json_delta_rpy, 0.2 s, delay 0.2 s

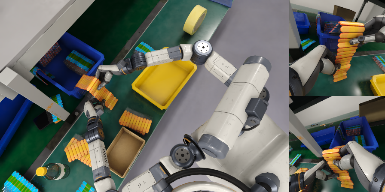R 510 263 982, -20 79 -58, 97 25 0, 0, tips 15 40 124, 22 51 126, 4 54 125, -13 48 122, -27 49 109. L 485 281 884, 28 -72 -64, -93 -37 0, 0, tips 15 -41 123, 17 -54 125, 4 -52 124, -12 -47 121, -27 -50 109. Camera 101 311 1796, 28 -21 -94, -61 -79 -1

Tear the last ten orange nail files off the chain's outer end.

{"right": {"position": {"x": 1.6, "y": -1.1, "z": 6.2}}, "left": {"position": {"x": 0.0, "y": 0.1, "z": -1.2}}}
